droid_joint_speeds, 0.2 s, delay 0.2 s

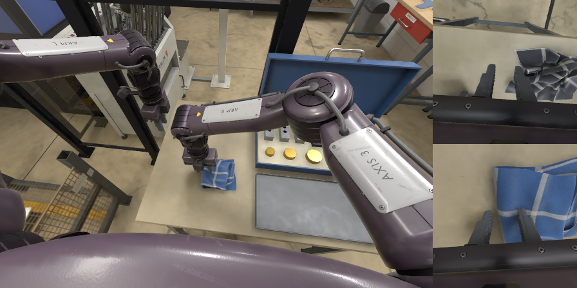R joints 89 -15 -121 69 -66 9 -3, 427 93 19, 0 -9 -100, 0 -100 9, 37. L joints 106 42 -119 87 -72 12 44, 537 263 137, 0 0 -100, 100 0 0, 28. Torso joints 769. Base. Head 7 56. Camera 128 11 648, 56 7 -83, 12 -99 0

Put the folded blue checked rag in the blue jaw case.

[-0.01, -0.01, -0.01, -0.02, 0.01, 0.00, -0.01, 0.66, 0.00, 0.00, 0.00, 0.00, 0.00, 0.00, 0.00, 0.75, 0.000, 0.000, 0.000, 0.00, 0.00, 0.00]
